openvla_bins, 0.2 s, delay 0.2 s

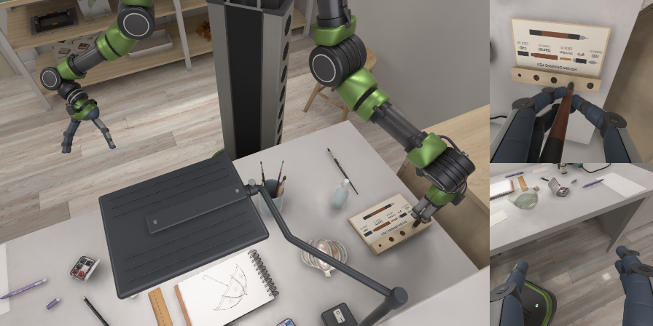R -505 -53 1095, 9 99 8, -100 9 0, 126, tips 0 -75 146, 12 74 147, -12 74 147. L 487 142 913, -5 67 74, 88 -32 35, 0, tips 0 7 145, 12 -14 147, -12 1 143. Base. Camera 922, -3 -60 -80

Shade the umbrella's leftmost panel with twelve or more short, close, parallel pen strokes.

128 128 128 128 128 128 255 128 128 128 128 128 128 128 128 128 128 129 127 128 170 184 1 128 128 128 128 128 128 128 128 128 128 128 128
